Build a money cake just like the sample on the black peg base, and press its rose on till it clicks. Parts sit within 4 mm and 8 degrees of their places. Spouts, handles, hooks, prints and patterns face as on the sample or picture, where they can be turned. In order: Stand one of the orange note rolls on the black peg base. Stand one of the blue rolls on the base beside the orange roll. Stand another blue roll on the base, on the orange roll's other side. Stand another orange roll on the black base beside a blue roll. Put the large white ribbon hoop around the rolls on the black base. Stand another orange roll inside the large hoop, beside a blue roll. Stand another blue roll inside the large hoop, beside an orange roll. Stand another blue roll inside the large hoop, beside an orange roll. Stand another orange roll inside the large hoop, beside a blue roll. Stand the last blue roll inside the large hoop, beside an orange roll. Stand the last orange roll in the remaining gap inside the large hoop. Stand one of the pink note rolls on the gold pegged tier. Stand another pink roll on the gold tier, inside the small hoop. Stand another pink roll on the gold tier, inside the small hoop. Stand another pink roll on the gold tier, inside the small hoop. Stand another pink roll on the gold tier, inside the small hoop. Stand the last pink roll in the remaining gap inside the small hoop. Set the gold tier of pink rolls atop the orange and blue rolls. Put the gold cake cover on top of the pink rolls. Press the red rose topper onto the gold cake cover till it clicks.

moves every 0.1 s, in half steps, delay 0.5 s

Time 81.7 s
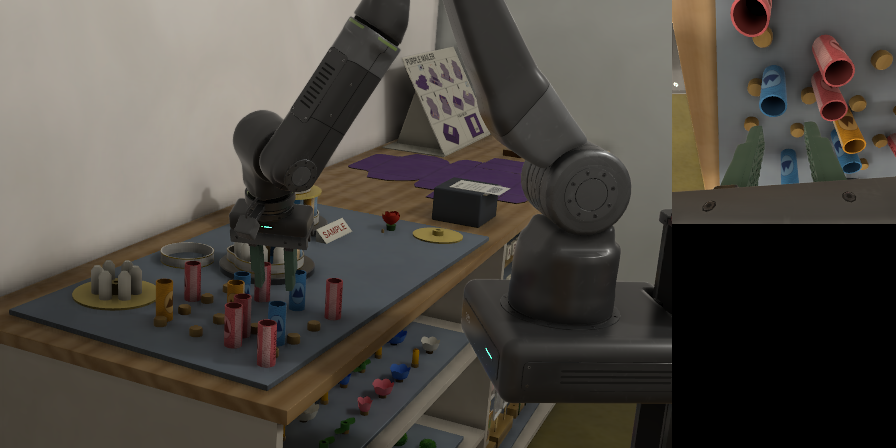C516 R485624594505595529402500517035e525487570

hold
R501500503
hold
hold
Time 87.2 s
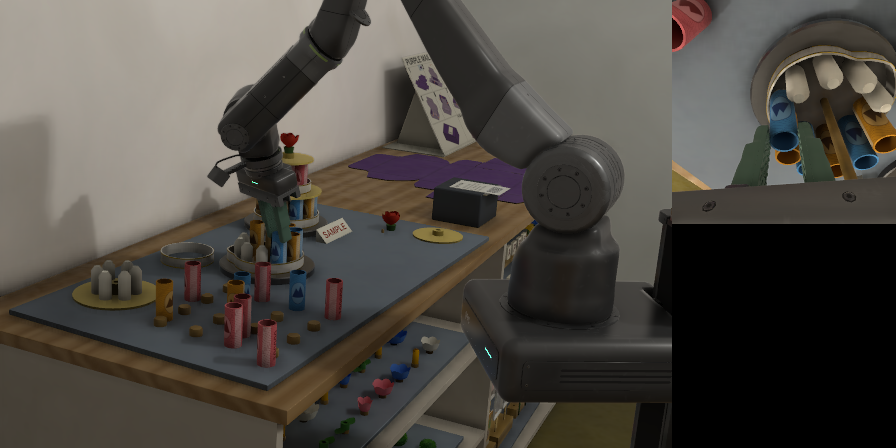C516 R482628664522596520433500574024e514502615

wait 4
R501498496
hold
hold
hold
R503478497
R503460491500494500504
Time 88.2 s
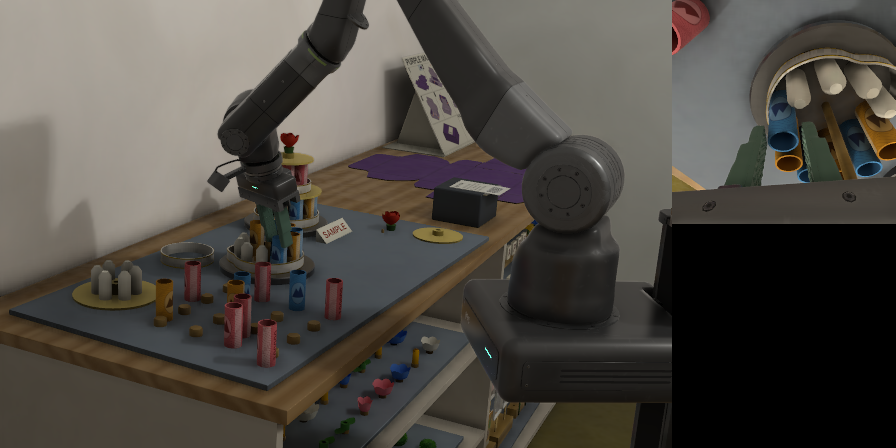C516 R482629664522596519433500574031e514502615

R510458467499476502500
R517470442497458503500
R524488417497444503500
R528504402497438503500
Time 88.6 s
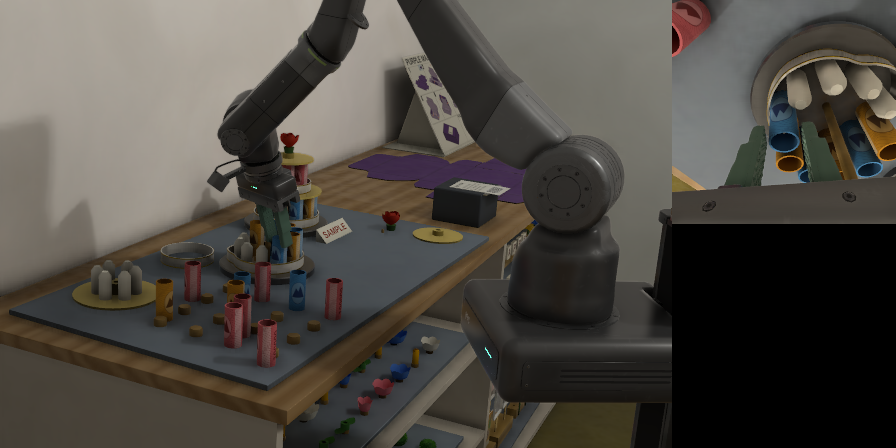C516 R482627664522596519433500574031e515501614

R528512395495436502500
R527512399495438502500
R523510421496448500500
R518506445496462500500
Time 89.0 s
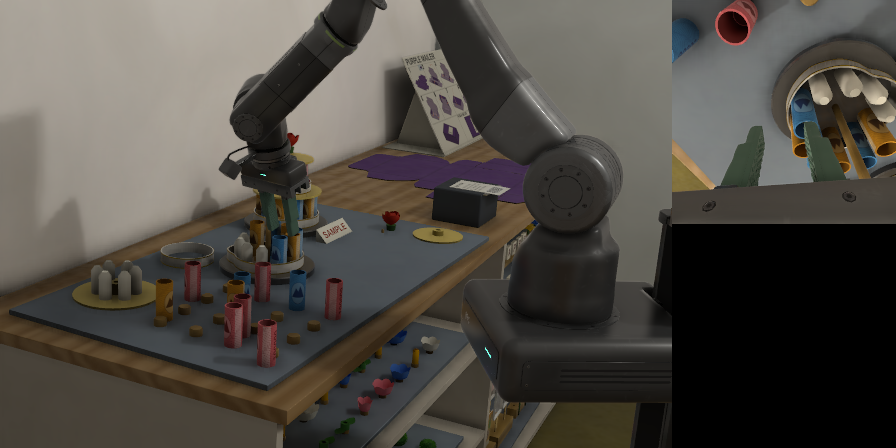C516 R484621655516596522418500558035e520494609

R510504472496480500500
R503500491498494499500
hold
hold
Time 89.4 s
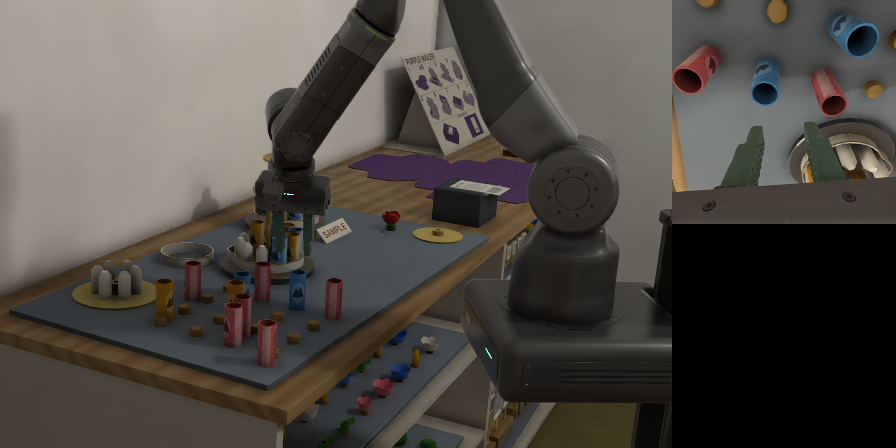C516 R490624632502597524401500511035e526487595

hold
hold
R502516501
R502532501
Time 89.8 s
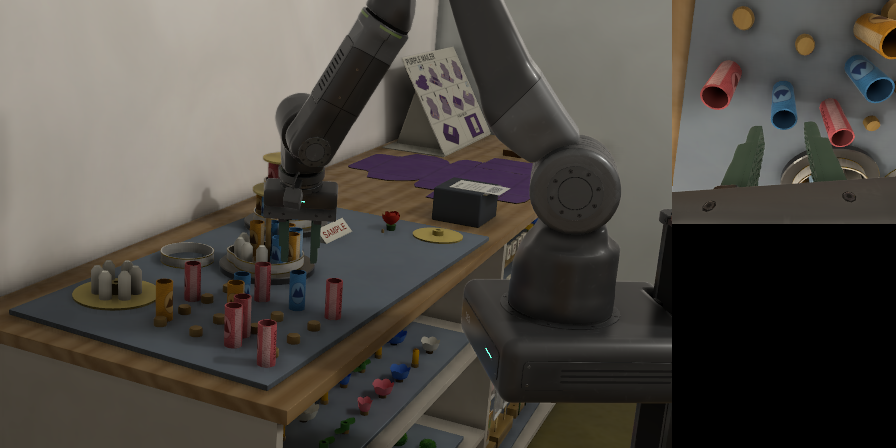C516 R491624629500597523400500501035e527486593

R502536501
R501530498
R503518499
hold
R503498499
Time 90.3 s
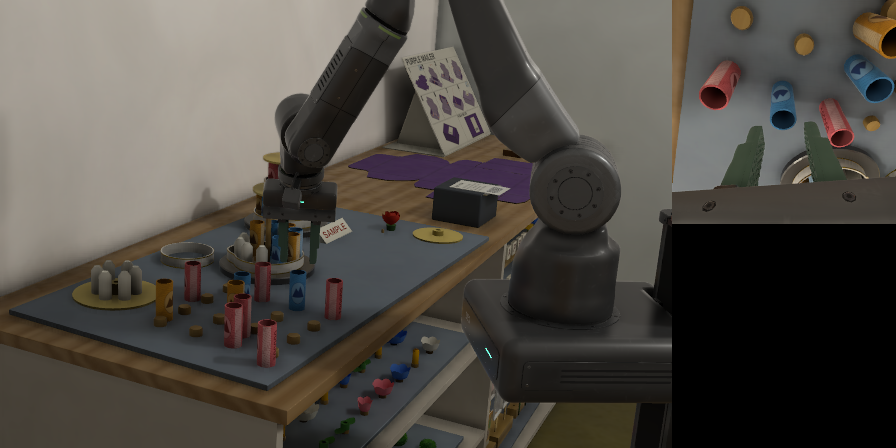C516 R491626629500597522400500502035e526487594

R501498498502500501486
hold
hold
hold
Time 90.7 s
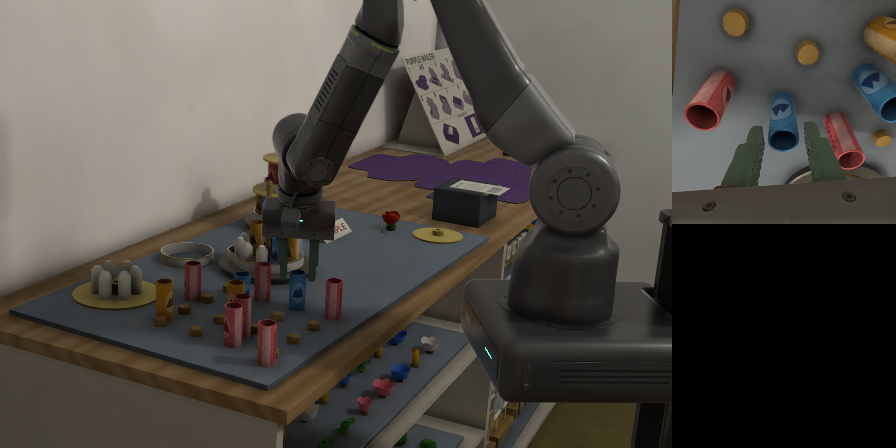C516 R491632629501597522400500502035e520491595

hold
hold
hold
hold
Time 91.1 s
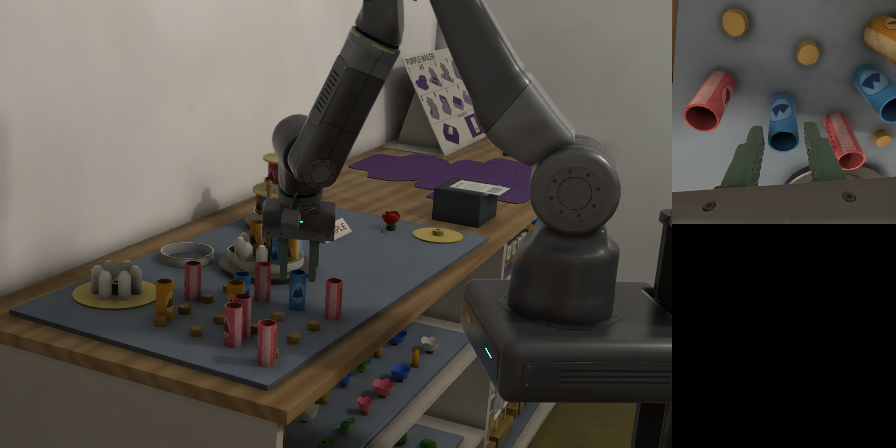C516 R491632629500597523400500502035e520491595

R503474499
R502446501500502500500
R497420509499510502500
R485412522500520500500
R465430549500532500500
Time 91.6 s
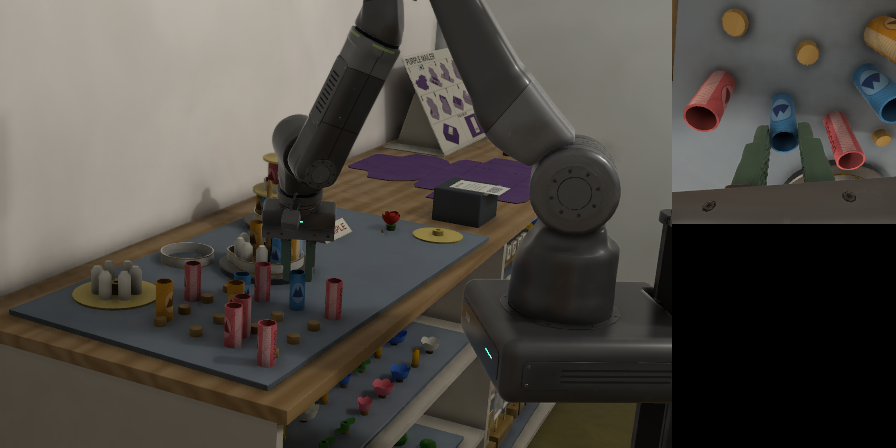C516 R491632629500597523400500502024e520491595

R445460573500542500500
R434484591500544500500
R431494598500544500500
R433498599500544500500
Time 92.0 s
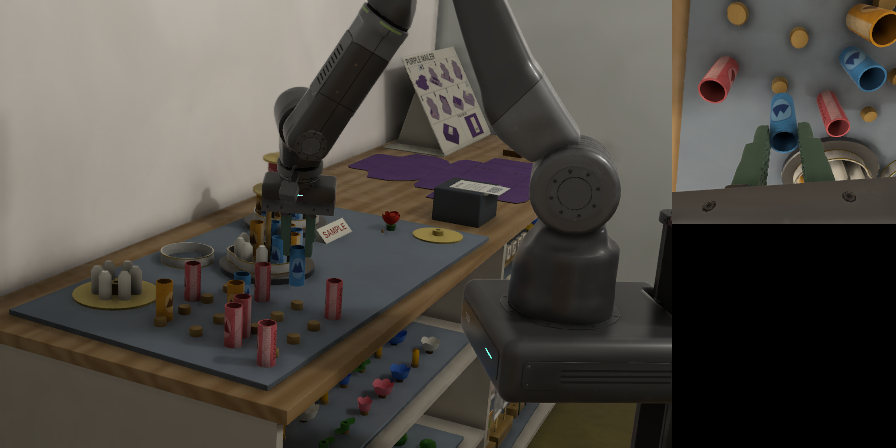C516 R490617631502597523400499509024e532483593

R435498600500544500500
R449498603502544501500
R465498604502542501500
R487498587502532501500
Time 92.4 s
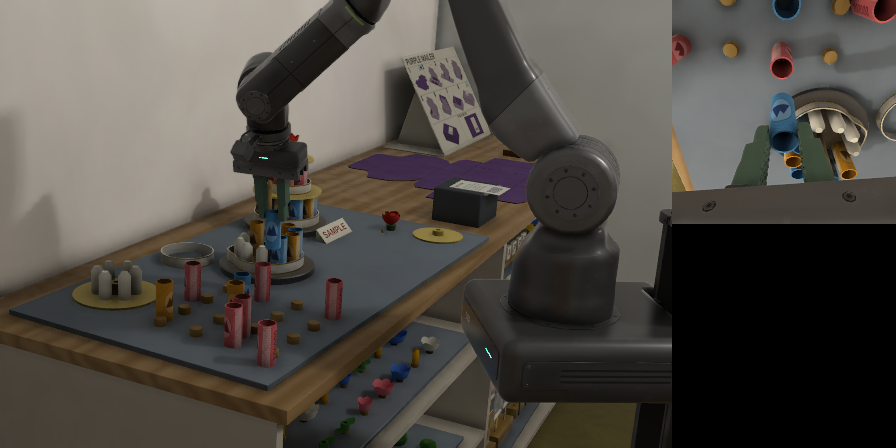C516 R478612647508597521407500536024e528486599

R505498562502522501500
R508496531
hold
R501498498
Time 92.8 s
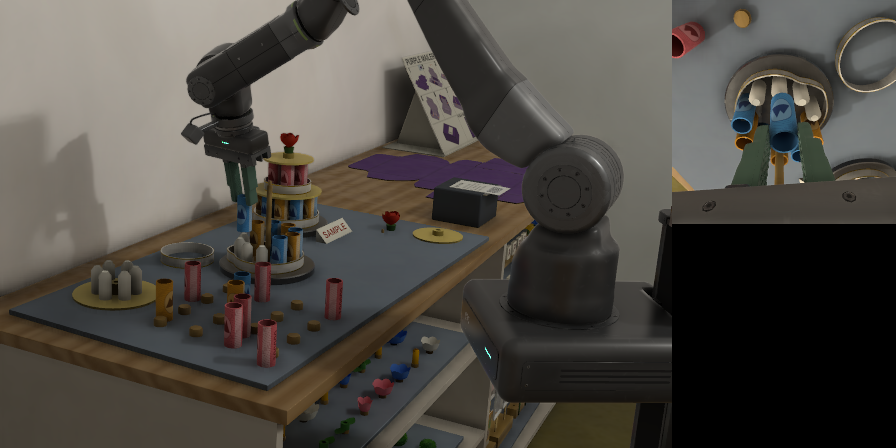C516 R464612672515597516426500568024e515501616

hold
R503500499
R501514496
R501532496
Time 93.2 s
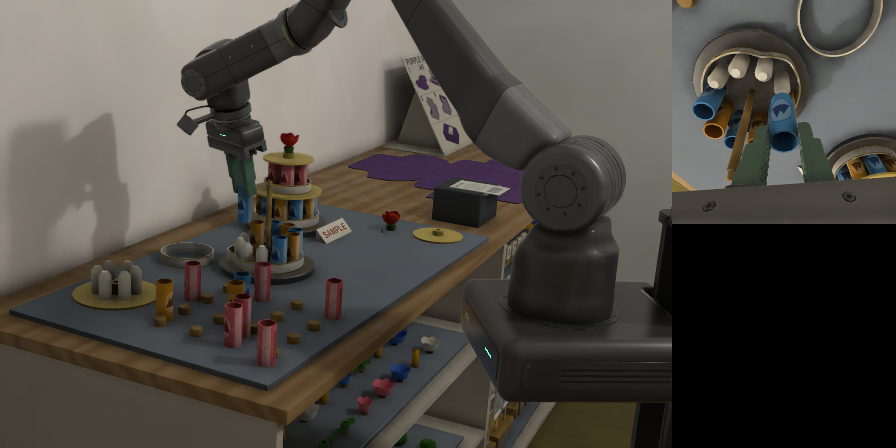C516 R465612681517597515433500575024e514505621

R501544496
R503548499
R503544499
R503534499
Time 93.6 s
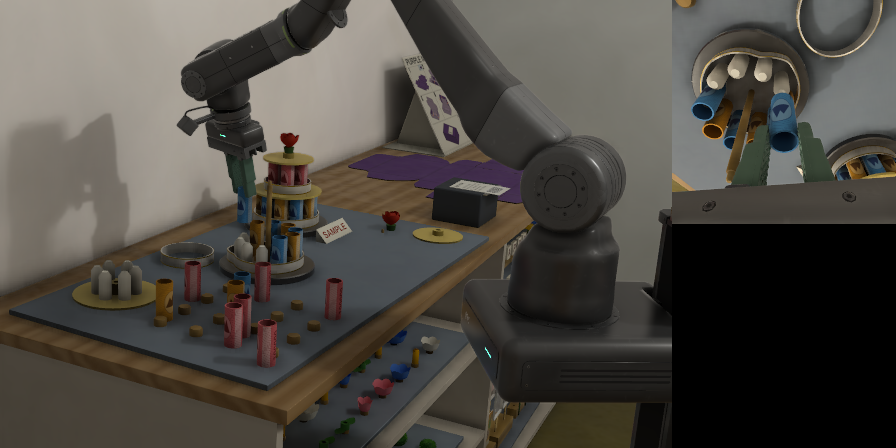C516 R465612681517597516433499574024e514505621

R503528499
R501524498499500502507
R501514498
hold
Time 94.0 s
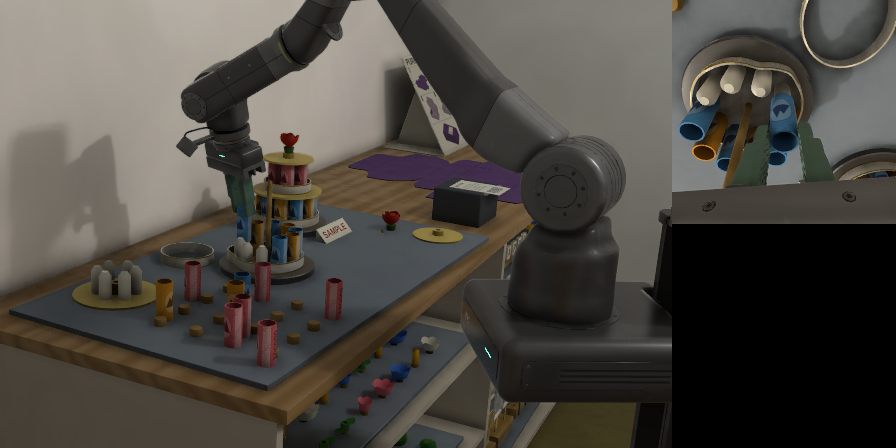C516 R465623680517597516433500574024e510510623

R503498499
hold
hold
hold
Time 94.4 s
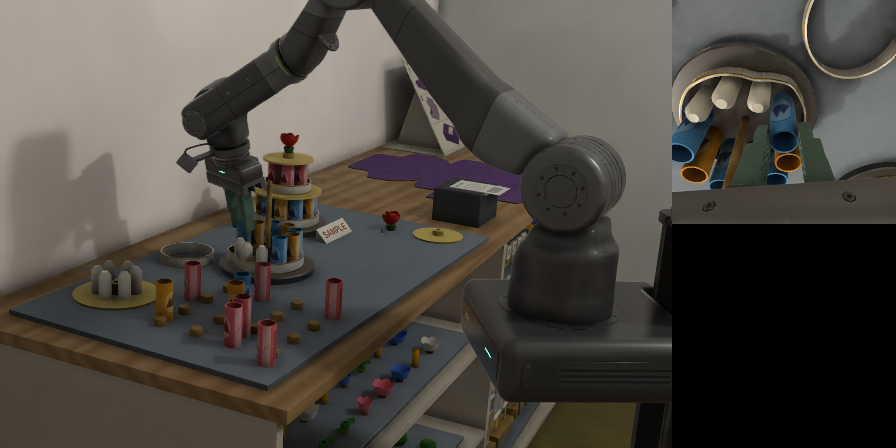C516 R465628680516597515433500574024e509513624

hold
R500478496
R496460488500498500504
R489466462497490501500
R485484432496484505500
R491496405493480508500
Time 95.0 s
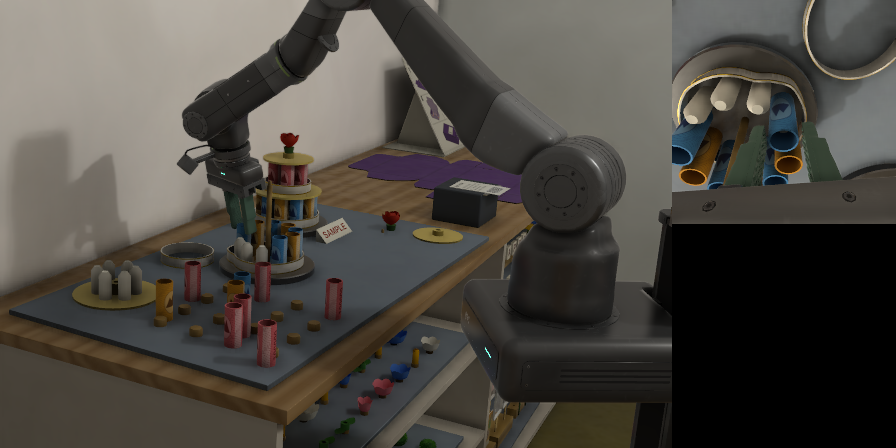C516 R465629680516597515433500574031e509513624

R504500386491476507500
R513502379491474507500
R514502377491474507500
R516502378489474507500
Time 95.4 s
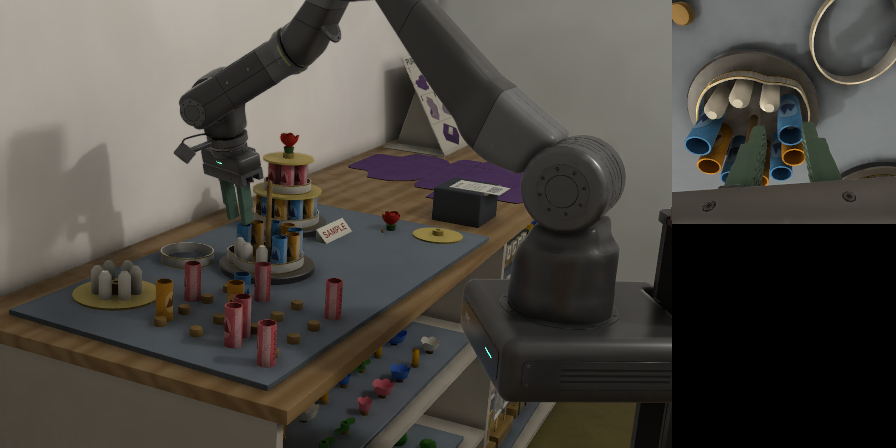C516 R462623673514598515428500570035e510508618

R516502378489474507500
R515502380489474507500
R514502383490476505500
R512502406490482503500
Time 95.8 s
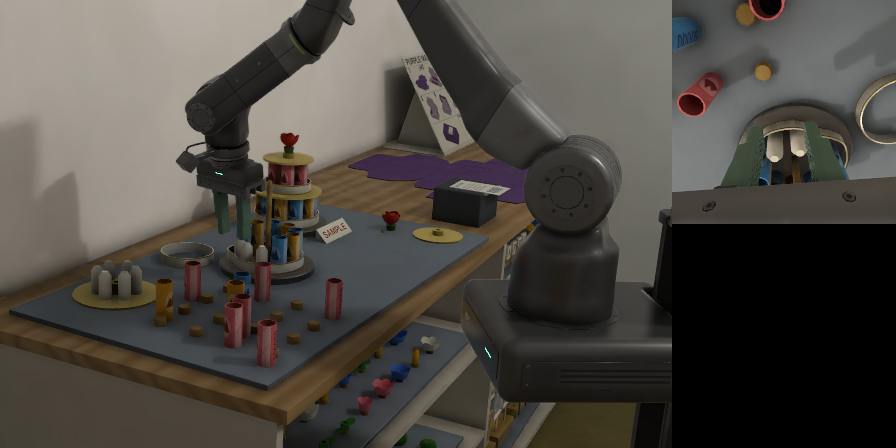C516 R464624651507599511418499557035e513501609

R510500433493488502500
R506500466
hold
hold
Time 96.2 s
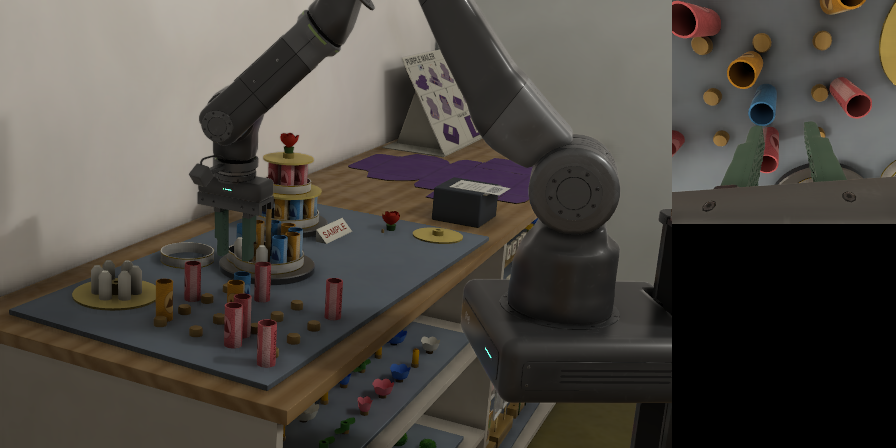C516 R467624622500600503408499538035e518493594

hold
hold
hold
R501514498
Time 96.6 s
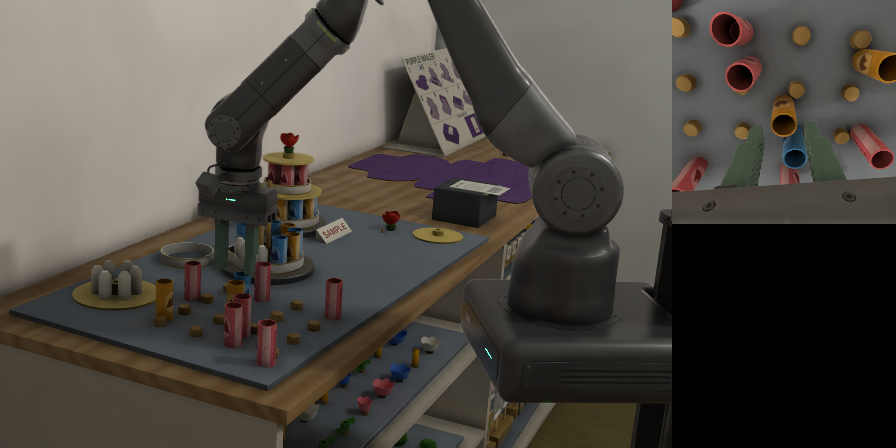C516 R468625613500600501406500533035e519492590

R501530498
R501536498
R503528499
R503516499
hold
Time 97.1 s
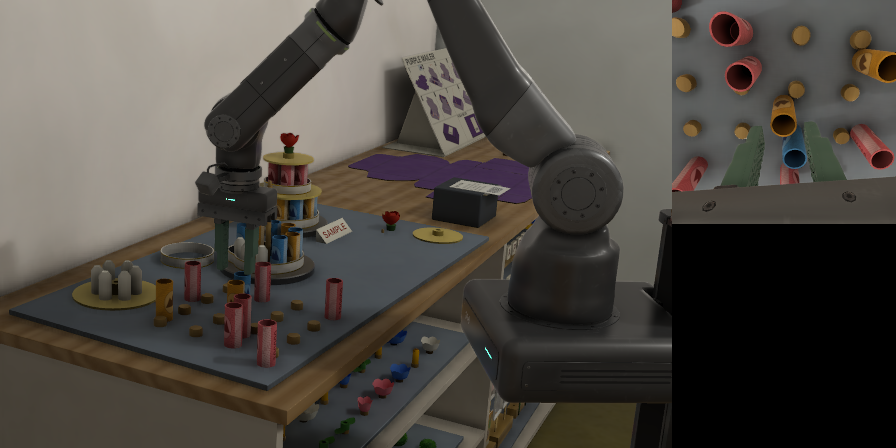C516 R468626613500600500406500533035e518492590

hold
R503498499500502500487
hold
hold
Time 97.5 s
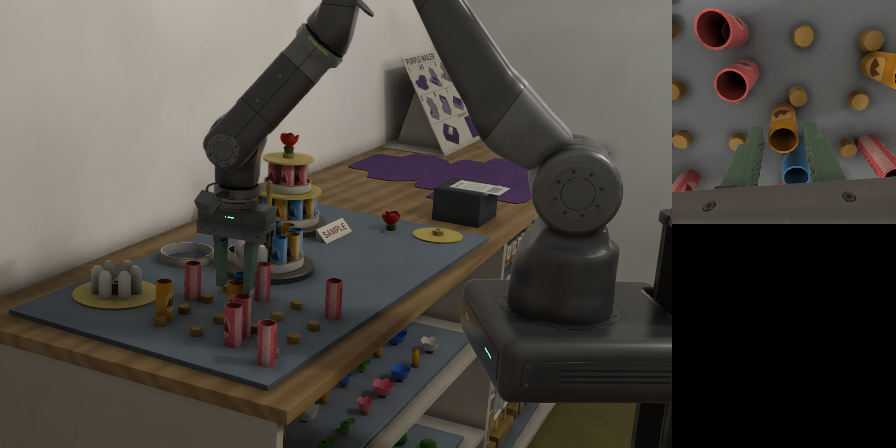C516 R468632612500600500406500534035e514495590

hold
hold
hold
hold
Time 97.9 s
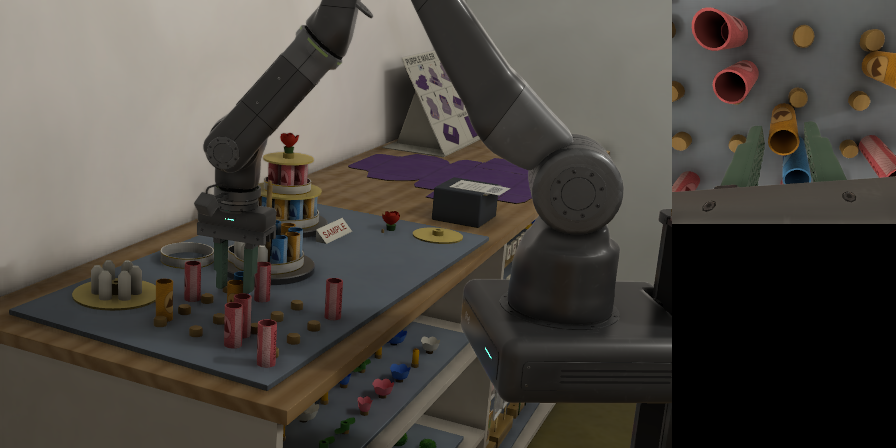C516 R468632612500600500406500534035e514496590

R502498501500500500497
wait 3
R501476498
R501448498
R503418499
R504402506500504500500
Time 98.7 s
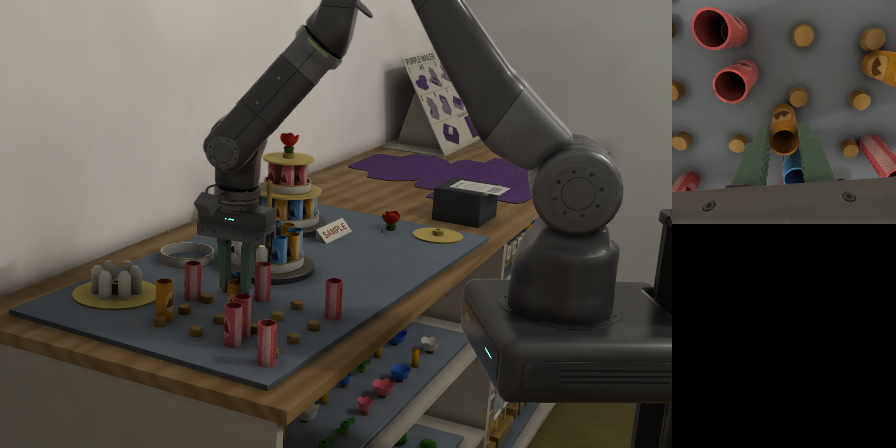C516 R468632613500600500406500534024e514496590

R505408527500514500500
R508432552500522500500
R512468581500526500500
R515494604500528500500
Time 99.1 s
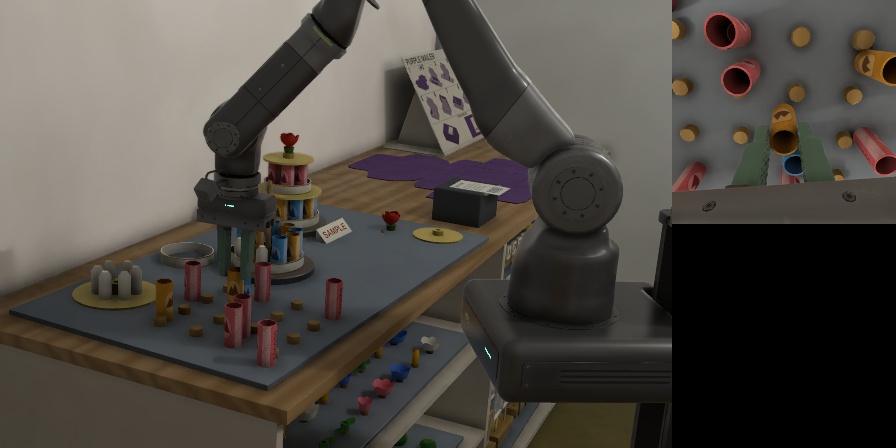C516 R468625612500600500406500534024e517493590

R515510614500530500500
R515512614502530501500
R516512613502528501500
R515512608500528500500
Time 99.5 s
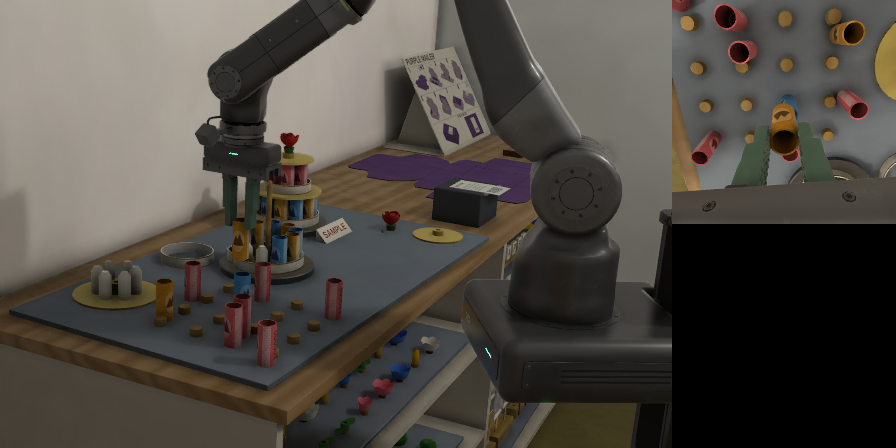C516 R469607623500600500412500547024e529485594

R515510587500522500500
R510506559502514501500
R507500528502508501500
hold
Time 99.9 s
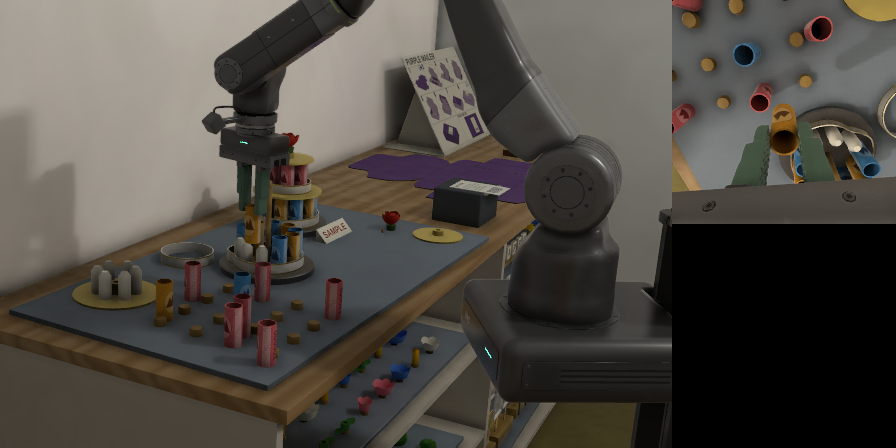C516 R472610648500600500424500565024e527489607

hold
hold
hold
R501516498
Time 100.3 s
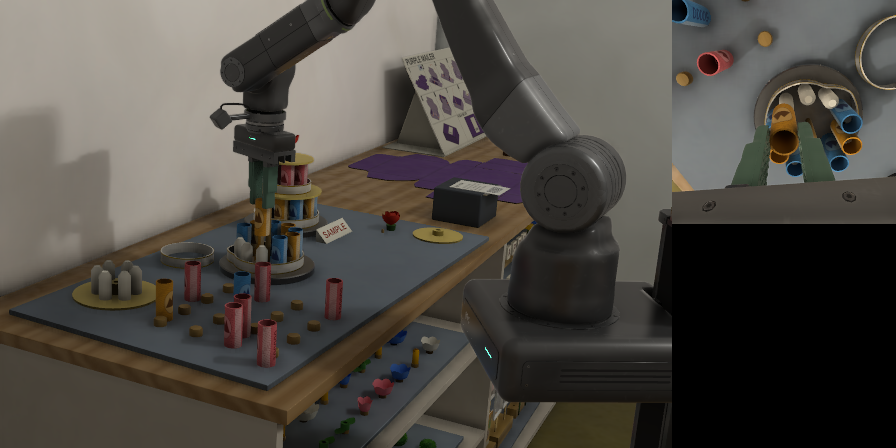C516 R474612662499600500433500574024e526492615

R501534498
R501546498
R501548498
R503544499
R503534499
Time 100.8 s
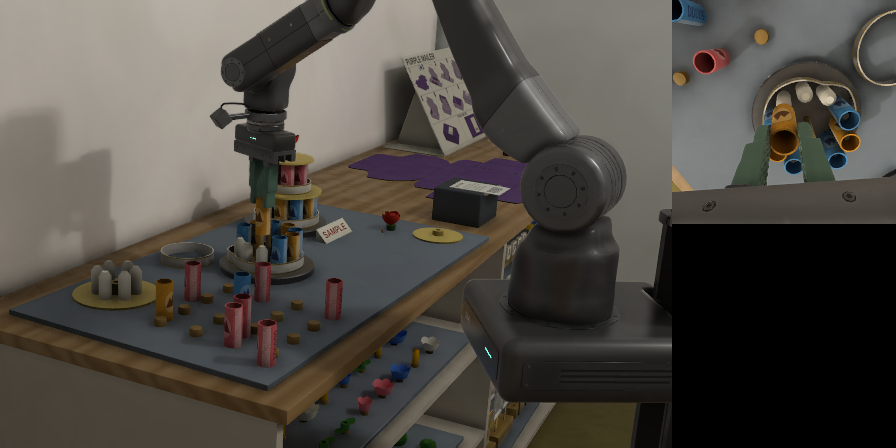C516 R474612662499600500433500574024e526492615

R503528499
R503524499500500500507
R503514499
hold
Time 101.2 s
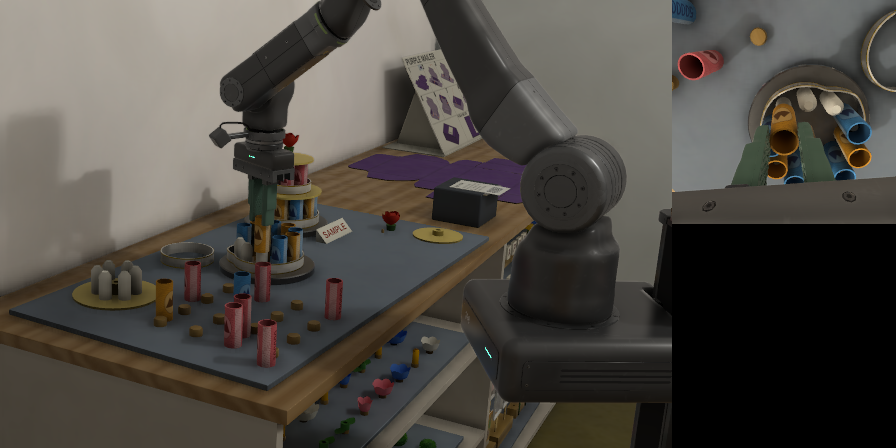C516 R474622662500600500433500574024e520498618

hold
hold
R501498498
hold
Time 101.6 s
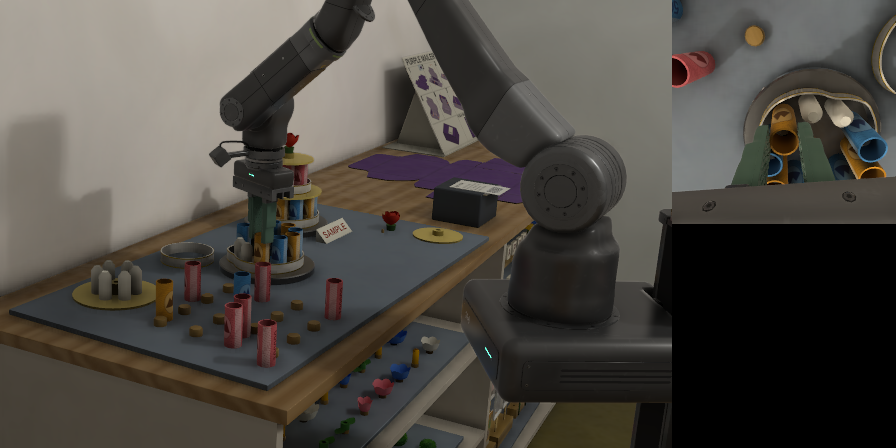C516 R474628662500600500433500574024e518500619

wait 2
R501478496
R502460490503496499504
R499458463503484497500
R494472431506470496500
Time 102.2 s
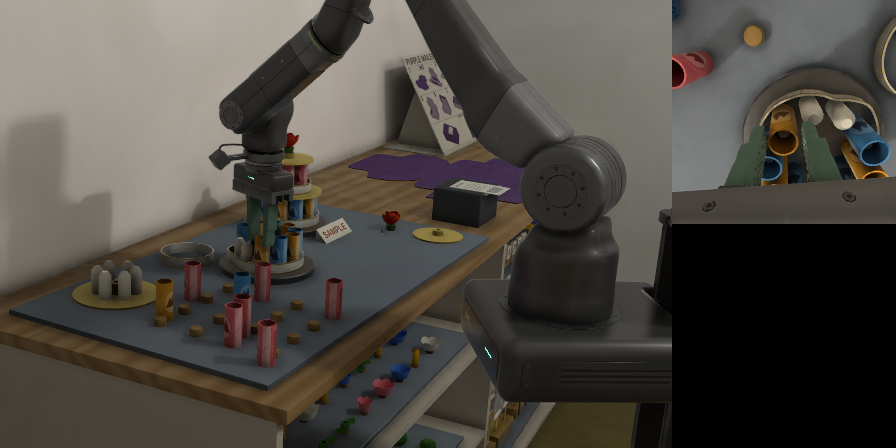C516 R474629662500600500433500574031e518501619

R490488407508462495500
R489504391509458493500
R489512387509458493500
R489512391508458495500
